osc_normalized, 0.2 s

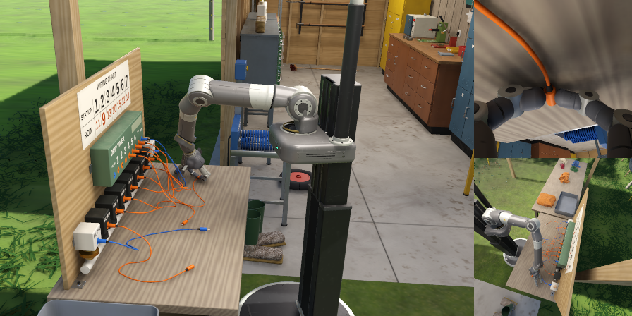R 427 -433 8, -25 -37 -90, 72 -69 8, 9, tips 0 -20 158, 30 125 157, 0 12 161, -30 121 161. Base. Camera 589 1739 1005, -15 -91 -38, -99 15 3

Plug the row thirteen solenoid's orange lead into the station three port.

[0.000, 0.000, 0.000, 0.000, 0.000, 0.000, 1.00, 0.000, 0.068, -0.040, 0.000, -0.041, 0.035, 0.000, -0.085, -0.062, 0.000, -0.038, 0.030, 0.000, 0.000, 0.000]
